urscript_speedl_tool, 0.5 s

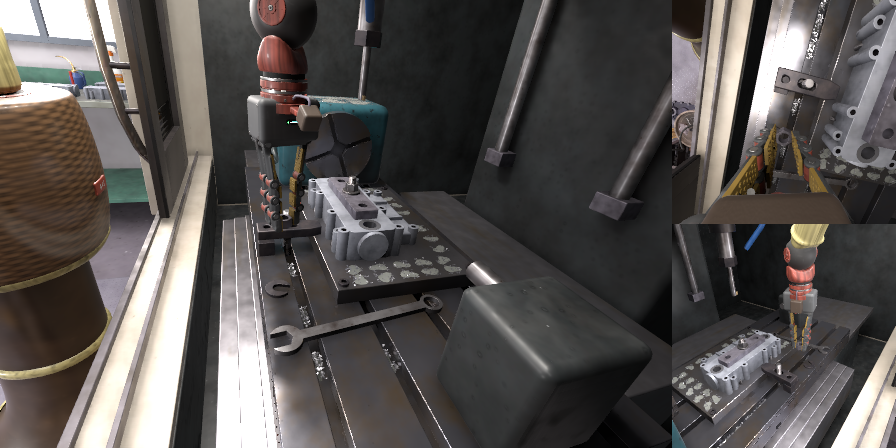R -66 237 472, 1 100 -1, 84 0 55, 23. Camera 359, 4 47 88, 100 -8 0

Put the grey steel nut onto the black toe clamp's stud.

speedl(in_tool([0.170, 0.075, -0.014, -0.01, 0.00, -0.67]), a=5)
rq_move(255)
